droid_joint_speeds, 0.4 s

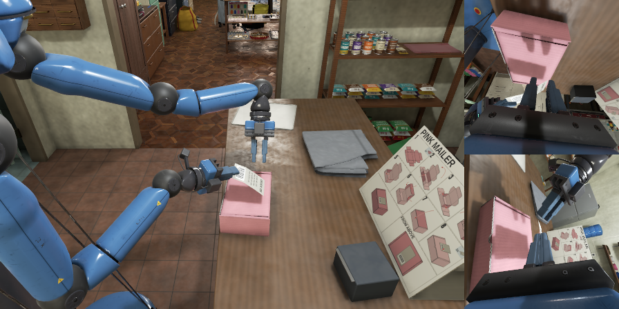R joints -33 -3 112 -26 -39 131, 561 29 976, 92 28 -28, 34 -18 92, 0. L joints -2 57 35 32 -105 -111, 670 81 961, -24 -51 -83, 89 -46 3, 22. Torso joints 673. Base. Camera 298 -706 1571, 28 78 -56, 94 -35 -2

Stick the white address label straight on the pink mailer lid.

[0.00, -0.03, -0.19, -0.20, 0.23, 0.18, 1.00, 0.00, 0.00, -0.01, 0.00, 0.00, 0.00, 0.77, 0.000, 0.000, 0.000, 0.000]
